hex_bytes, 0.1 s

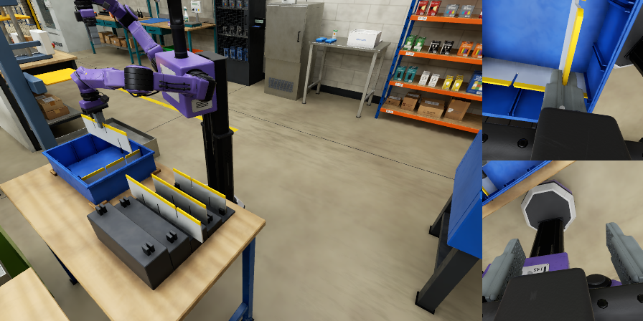R -669 218 1276, 0 100 0, -57 0 82, 94. L -635 533 1046, 5 100 -4, 60 0 80, 4. Base. Camera 763, 0 57 82, 100 1 0

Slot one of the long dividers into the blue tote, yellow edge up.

8008008008008008000007F97FF82F800800800FED800800800
